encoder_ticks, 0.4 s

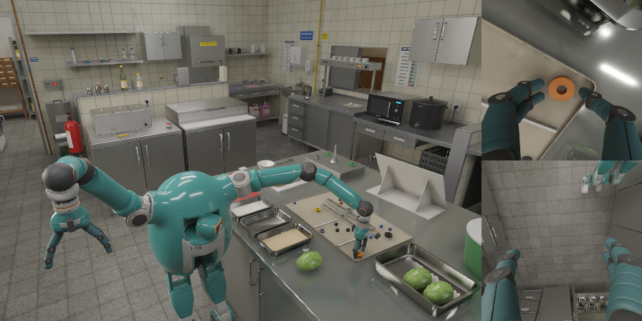R joints -3 147 14 63 -36 106 85, 385 -456 444, 0 0 -100, 0 100 0, 126, tips 0 -75 146, 12 74 147, -12 74 147. L joints 87 91 -113 59 -54 63 -91, 408 665 26, 0 -1 -100, 40 -91 1, 53, tips 0 36 146, 12 -35 147, -12 -34 147. Torso joints 471. Base. Camera 1214 -401 1003, -81 44 -38, 48 88 -1
2010,3719,2206,2763,1634,3250,3014,126,0,-75,146,12,74,147,-12,74,147,3036,3080,767,2717,1429,2767,1014,53,0,36,146,12,-35,147,-12,-34,147,471,0,0,2048

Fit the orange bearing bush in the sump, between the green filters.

2009,3721,2207,2762,1635,3250,3015,126,0,-75,146,12,74,147,-12,74,147,3018,3069,770,2707,1440,2756,1006,53,0,36,146,12,-35,147,-12,-34,147,471,0,0,2048
